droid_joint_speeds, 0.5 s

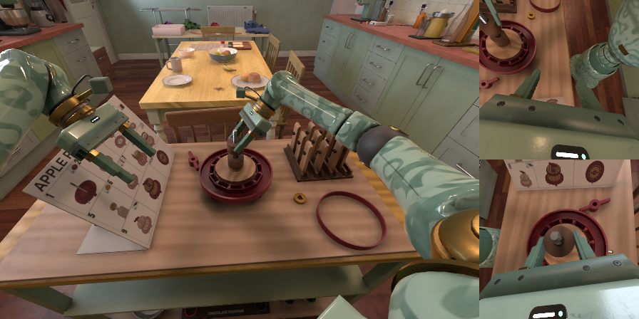R joints 70 52 -47 72 132 -97 -34, 607 -318 181, 17 62 -76, 96 -26 1, 52. L joints 93 -4 -48 43 149 -143 -28, 548 -44 281, -46 -45 -76, -70 71 0, 71. Torso joints 238. Base. Head -34 41. Camera 180 -47 559, 62 -42 -66, -56 -83 0

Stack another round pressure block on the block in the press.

[-0.12, -0.03, 0.02, -0.04, -0.09, 0.11, -0.13, 0.62, 0.00, -0.01, 0.00, -0.01, 0.00, 0.00, -0.01, 0.36, 0.000, 0.000, 0.000, 0.000, 0.00, 0.00]
